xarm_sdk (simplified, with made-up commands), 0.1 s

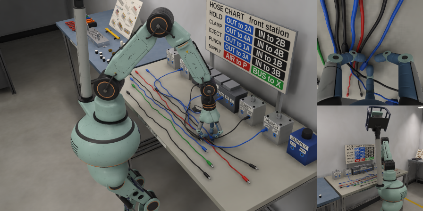R 330 -302 2, -2 -14 -99, 97 -24 2, 24, tips 0 -20 133, 17 10 133, -17 10 132. Base. Camera -403 -1275 1004, 36 75 -56, 88 -48 -7
arm.set_servo_cartesian([330.2, -301.6, 2.3, 179.1, 7.9, 75.7])
arm.set_gripper_position(143)
arm.move_thumb(0.0, -20.0, 132.8)
arm.move_index(17.1, 10.1, 132.6)
arm.move_middle(-17.4, 9.8, 132.4)
base.move(0.0, 0.0, 0.0)

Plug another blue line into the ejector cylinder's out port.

arm.set_servo_cartesian([331.1, -302.1, 0.3, 179.1, 7.9, 76.2])
arm.set_gripper_position(112)
arm.move_thumb(0.0, -16.5, 132.8)
arm.move_index(14.1, 8.1, 132.6)
arm.move_middle(-14.4, 8.3, 132.4)
base.move(-0.2, 0.0, 0.0)
